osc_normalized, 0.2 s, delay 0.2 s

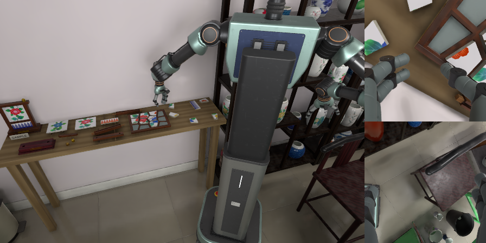R 274 -381 208, 40 -28 -87, 9 -94 34, 126, tips 0 -75 146, 12 74 147, -12 74 147. L 325 613 69, -2 2 -100, -92 38 3, 41, tips 0 30 145, 12 -29 147, -12 -29 146. Base. Camera -965 67 946, 77 23 -60, 28 -96 0

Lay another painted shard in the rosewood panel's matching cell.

[0.003, -0.002, -0.002, 0.000, 0.000, 0.000, -1.00, 0.000, 0.000, 0.000, 0.000, 0.000, 0.000, 0.000, 0.000, 0.000, 0.154, -0.117, -0.045, -0.016, -0.006, -0.420, 0.29, 0.000, 0.000, 0.000, 0.000, 0.000, 0.000, 0.000, 0.000, 0.000, 0.000, 0.000, 0.000]
